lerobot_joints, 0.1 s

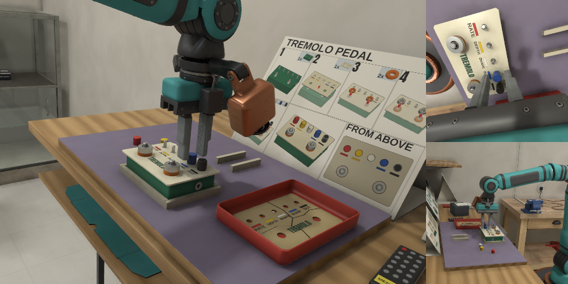R joints -12 1 102 0 77 94, 647 124 84, 0 0 -100, 99 14 0, 28. Camera 354 -377 312, 52 78 -34, 85 -52 11
{"j1.pos": -12.0, "j2.pos": 0.6, "j3.pos": 101.9, "j4.pos": 0.0, "j5.pos": 77.4, "j6.pos": 93.7, "grip.pos": 25}

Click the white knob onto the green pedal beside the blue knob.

{"j1.pos": -13.7, "j2.pos": 1.2, "j3.pos": 98.9, "j4.pos": 0.0, "j5.pos": 79.7, "j6.pos": 95.4, "grip.pos": 25}
